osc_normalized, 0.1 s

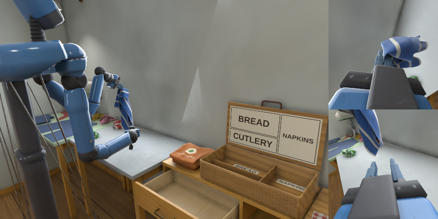R 527 24 977, 59 78 -19, 80 -60 0, 40. L 602 198 1249, 75 0 -67, -67 0 -75, 7. Base. Camera -356 -1269 1547, 66 71 -27, 72 -69 -7

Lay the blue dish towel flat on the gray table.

[0.054, 0.071, -0.018, 0.031, -0.015, 0.013, 0.24, 0.000, 0.000, 0.000, 0.000, 0.000, 0.000, 0.88, 0.000, 0.000, 0.000]
